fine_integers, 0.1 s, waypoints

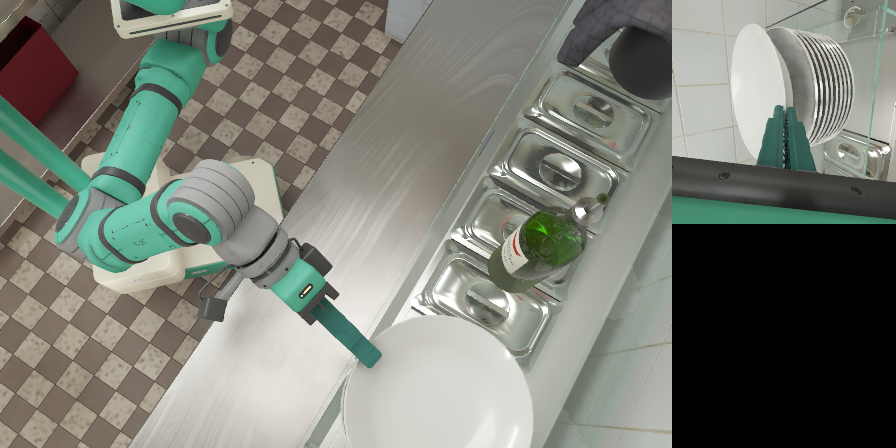R 222 -675 608, 49 -66 -57, -28 50 -82, 3. Camera 174 -724 1357, 6 28 -96, 97 -22 0
22234,-67479,60832,-7098,24286,-12361,301

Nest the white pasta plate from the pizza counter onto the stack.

22017,-67466,59598,-7110,24512,-12029,0
